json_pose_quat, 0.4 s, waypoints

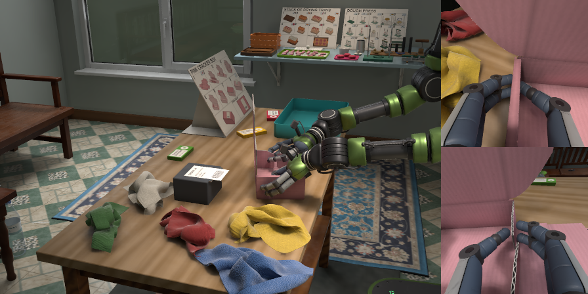R 588 -35 825, 89 21 -41, 22 -97 -1, 10, tips 0 -16 145, 12 11 146, -12 11 145. L 577 178 816, 79 19 -59, 20 -98 -5, 3, tips 0 12 142, 12 -9 143, -12 -8 143. Base. Camera 409 1473 1466, 21 -91 -37, -98 -22 -2
{"right": {"position": [0.588, -0.035, 0.825], "rotation": [0.064, -0.833, -0.093, -0.541], "gripper": 0.010, "thumb": [0.000, -0.016, 0.145], "index": [0.012, 0.011, 0.146], "middle": [-0.012, 0.011, 0.145]}, "left": {"position": [0.577, 0.178, 0.816], "rotation": [0.068, -0.887, -0.080, -0.450], "gripper": 0.003, "thumb": [0.000, 0.012, 0.142], "index": [0.012, -0.009, 0.143], "middle": [-0.012, -0.008, 0.143]}, "base": [0.000, 0.000, 0.000]}

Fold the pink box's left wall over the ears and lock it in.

{"right": {"position": [0.589, -0.039, 0.871], "rotation": [0.060, -0.830, -0.096, -0.547], "gripper": 0.033, "thumb": [0.000, -0.028, 0.145], "index": [0.012, 0.021, 0.146], "middle": [-0.012, 0.021, 0.146]}, "left": {"position": [0.575, 0.177, 0.811], "rotation": [0.063, -0.880, -0.075, -0.465], "gripper": 0.000, "thumb": [0.000, -0.009, 0.129], "index": [0.012, 0.008, 0.135], "middle": [-0.012, 0.008, 0.136]}, "base": [0.000, 0.000, -0.001]}
